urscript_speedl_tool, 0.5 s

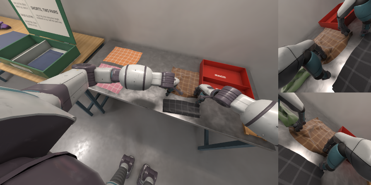R 429 635 365, 0 100 3, 18 -3 98, 46, tips 22 22 153, 30 89 155, 6 89 154. L 243 638 427, 2 100 1, -62 2 -79, 60, tips 21 -14 154, 30 -94 154, 6 -95 155. Base. Head 24 57. Camera 670, 0 84 54, 100 0 0

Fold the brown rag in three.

speedl(in_tool([0.007, 0.034, -0.060, 0.01, 0.00, 0.00]), a=5) # right
rq_move(144) # right
set_thumb([0.000, -0.006, 0.000]) # right
set_index([0.000, 0.009, 0.000]) # right
set_middle([0.000, 0.009, 0.000]) # right
speedl(in_tool([-0.003, -0.032, -0.061, 0.00, -0.02, -0.05]), a=5) # left
rq_move(144) # left
set_thumb([0.000, -0.006, 0.000]) # left
set_index([0.000, 0.000, 0.000]) # left
set_middle([0.000, 0.000, 0.000]) # left
set_base([0.000, 0.000, 0.000])
set_head([0.00, 0.00])
